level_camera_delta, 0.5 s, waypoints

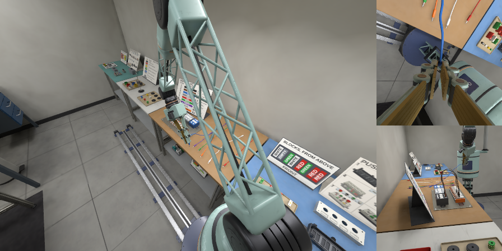R -8 652 536, 38 75 -55, 75 -59 -30, 8. Base. Head -20 44. Camera 861, 0 69 72, 100 0 0

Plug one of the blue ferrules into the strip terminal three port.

R417528681567499487492 B500500500
